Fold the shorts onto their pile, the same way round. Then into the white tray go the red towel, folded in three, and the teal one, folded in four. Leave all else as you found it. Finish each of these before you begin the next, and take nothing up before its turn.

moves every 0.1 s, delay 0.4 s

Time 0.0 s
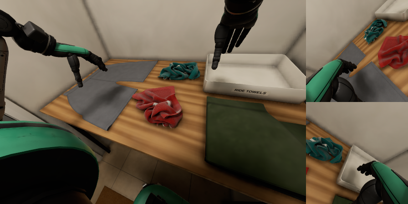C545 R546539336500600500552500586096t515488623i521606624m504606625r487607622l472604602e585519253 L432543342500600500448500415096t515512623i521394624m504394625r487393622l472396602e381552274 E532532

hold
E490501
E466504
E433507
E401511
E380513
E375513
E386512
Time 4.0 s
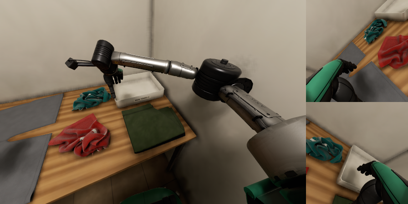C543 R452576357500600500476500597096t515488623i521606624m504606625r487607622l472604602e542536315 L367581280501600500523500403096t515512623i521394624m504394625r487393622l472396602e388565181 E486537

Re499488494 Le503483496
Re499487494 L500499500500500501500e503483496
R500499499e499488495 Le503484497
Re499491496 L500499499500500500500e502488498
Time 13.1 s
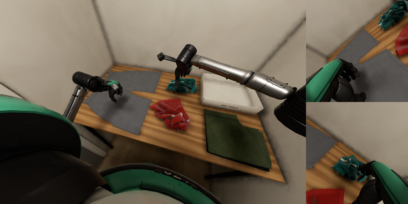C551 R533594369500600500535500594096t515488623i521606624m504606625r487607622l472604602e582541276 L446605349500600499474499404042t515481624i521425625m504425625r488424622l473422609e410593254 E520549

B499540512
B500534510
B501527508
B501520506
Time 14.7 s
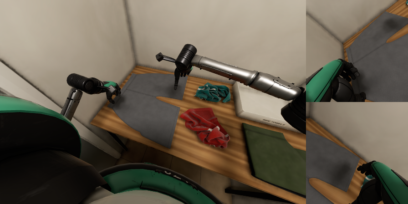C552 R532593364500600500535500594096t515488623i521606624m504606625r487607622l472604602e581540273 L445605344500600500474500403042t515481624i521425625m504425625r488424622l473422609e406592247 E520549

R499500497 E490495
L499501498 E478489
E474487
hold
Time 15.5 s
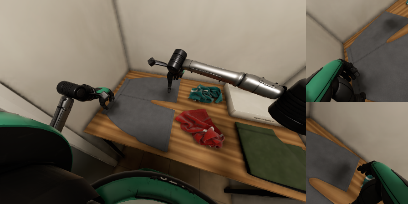C550 R521594366500600500527500596096t515488623i521606624m504606625r487607622l472604602e577540279 L436605339499600500482499402042t515481624i521425625m504425625r488424622l473422609e404593239 E516546

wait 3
R497501497500500502500
R492503496500501506500
R486506495500502511500e492507502
R480507493499503516500e494507501
R474507491498504522500e495510500
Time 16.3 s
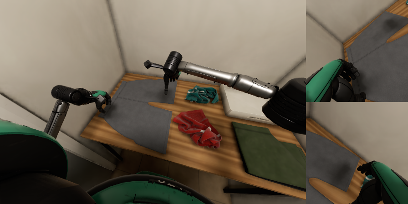C549 R518594366500600500526500597096t515488623i521606624m504606625r487607622l472604602e576540281 L434605338499600500483499401042t515481624i521425625m504425625r488424622l473422609e404593237 E514546

R468506489497506527500e496513499
R463503487496508532500e497514499
R459499485494510536500e498515498
R458493484491512540500e498517496
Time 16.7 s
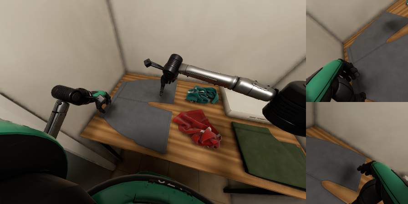C549 R511596364481598500528506596096t515488623i521606624m504606625r487607622l472604602e577542280 L434605338499600500483499401042t515481624i521425625m504425625r488424622l473422609e404593237 E514546

R460486483487514545500e499518495
R463479483483516549500e501519493
R469472484480517552500e502521492
R478465486476518554500e503522490
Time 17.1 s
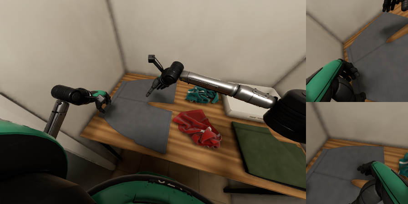C549 R492596360436577499532528591096t515488623i521606624m504606625r487607622l472604602e579546278 L434605338499600499483499401042t515481624i521425625m504425625r488424622l473422609e404593237 E514546

R489460490472519557500e502525488
R500458493469519559500e501528486
R511458495466518561500e502524486
R524463499464518562500e506505493
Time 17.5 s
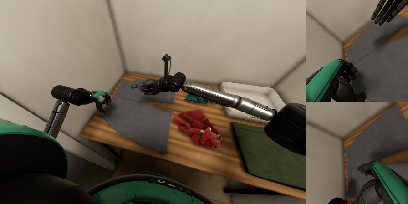C549 R476583354401514507515569571096t515488623i521606624m504606625r487607622l472604602e583554274 L434605338499600500483499401042t515481624i521425625m504425625r488424622l473422609e404593237 E514546

R536473503462519563500e505507492
R538480499461517565500e500522486
R537493496460513569500e495527486
R533506493460512571500e493521489
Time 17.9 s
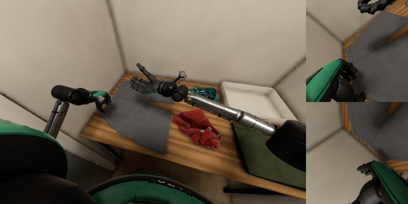C549 R480564356429444543456583535096t515488623i521606624m504606625r487607622l472604602e586563268 L434605338499600500483499401042t515481624i521425625m504425625r488424622l473422609e404593237 E514546

R526520487460512570500e491517493
R518531480461513566500e491515495
R512541473461514561500e492514495
R506546467462515556500e492512496
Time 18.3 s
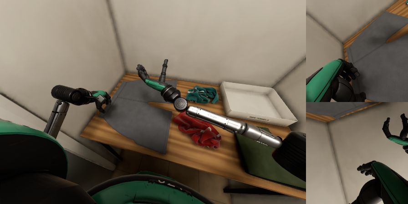C549 R500560360503451587405526518096t515488623i521606624m504606625r487607622l472604602e590567262 L434605338499600500483499401042t515481624i521425625m504425625r488424622l473422609e404593237 E514546

R502548460464517549500e493510496
R499547454465519542500e493508496
R496543450467520536500e494507497
R494538447469519530500e495506497
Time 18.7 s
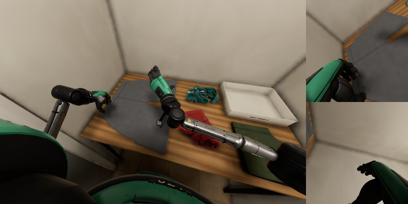C549 R510577351535528589423455544096t515488623i521606624m504606625r487607622l472604602e588574257 L434605338499600499483499401042t515481624i521425625m504425625r488424622l473422609e404593237 E514546

R494532447471518524500e496506498
R495525450474517519500e497504498
R496520454478515514500e497503499
R497515459482512510500e498502499
